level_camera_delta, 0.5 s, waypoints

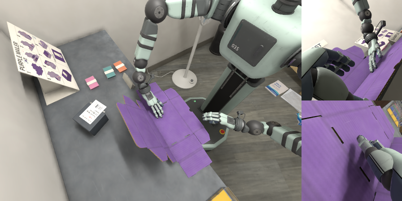R 11 743 399, 0 100 0, 60 1 -80, 27, tips 46 87 62, 22 121 78, 4 132 81, -15 123 80. L 294 683 291, -72 66 20, 64 75 -15, 66, tips 13 0 105, 18 -78 106, 4 -79 105, -10 -79 102. Base. Camera 1510, 0 86 50, 100 0 0

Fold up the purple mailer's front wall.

R500512504508502503485t499500500i500499502m499483517r501493508 L465540525500500500499t500500500i500500500m500500500r500501500 B500500500
